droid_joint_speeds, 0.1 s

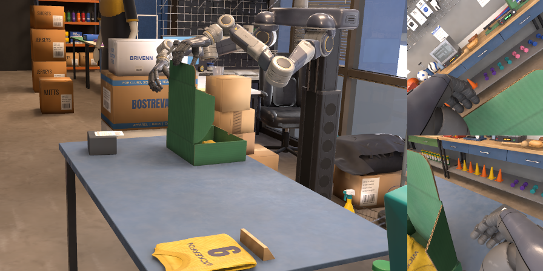R joints 43 75 -79 65 109 -54 0, 620 -128 1053, -19 58 -79, 94 35 3, 50, tips 15 14 125, 21 80 125, 4 79 125, -13 80 122, -28 81 109. L joints 22 73 -58 91 24 -85 48, 634 87 1171, 34 0 -94, -94 0 -34, 50, tips 15 -14 124, 21 -79 126, 4 -80 126, -13 -80 122, -28 -82 109. Torso joints 647. Base. Camera 1442 1994 1385, -42 -88 -23, -91 42 3

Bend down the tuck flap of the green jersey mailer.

[-0.05, 0.01, 0.03, -0.06, 0.02, -0.04, -0.05, 0.48, 0.000, 0.000, 0.000, 0.000, 0.000, 0.000, 0.000, 0.000, 0.000, 0.000, 0.000, 0.000, 0.000, 0.000, 0.000, 0.01, -0.05, -0.03, -0.01, -0.04, 0.05, 0.00, 0.48, 0.000, 0.000, 0.000, 0.000, 0.000, 0.000, 0.000, 0.000, 0.000, 0.000, 0.000, 0.000, 0.000, 0.000, 0.000, 0.000, 0.000, 0.000, 0.00]
